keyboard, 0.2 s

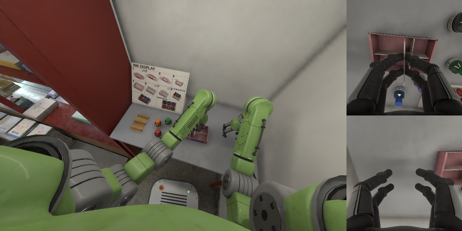R 337 615 288, 0 100 0, -97 0 26, 48, tips 18 -32 147, 18 32 147, -18 32 146, -18 -32 147. L 138 633 348, -1 100 0, -98 -1 20, 0, tips 19 6 146, 18 -6 147, -18 -6 146, -18 7 146. Base. Camera 725, 0 82 57, 100 0 0

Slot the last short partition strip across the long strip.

R> x1 L> d21 s5 q5
